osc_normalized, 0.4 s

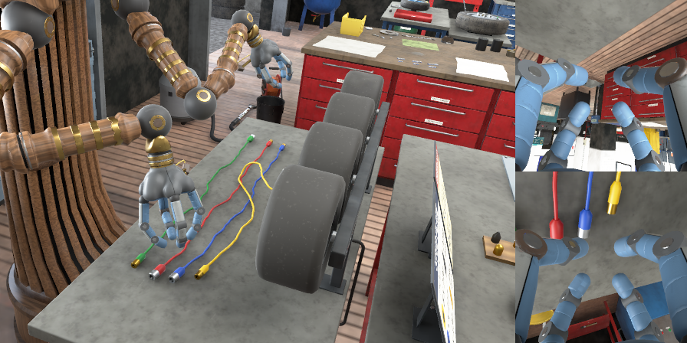R 612 -414 125, 31 -18 -93, 66 -66 35, 47, tips 0 -33 179, 34 0 179, 0 34 179, -33 0 179. L 572 554 257, 53 33 -78, -85 17 -51, 47, tips 0 33 179, 34 0 179, 0 -33 179, -34 0 179. Base. Camera 1043 -1259 829, -24 85 -47, 94 33 10

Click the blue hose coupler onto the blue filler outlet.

[0.029, 0.033, -0.165, 0.005, 0.160, -0.090, 0.52, 0.000, 0.000, 0.000, 0.000, 0.000, 0.000, 0.000, 0.000, 0.000, 0.000, 0.000, 0.000, 0.000, 0.000, 0.000, 0.000, 0.000, 0.000, 0.52, 0.000, 0.000, 0.000, 0.000, 0.000, 0.000, 0.000, 0.000, 0.000, 0.000, 0.000, 0.000, 0.000, 0.000, 0.000]
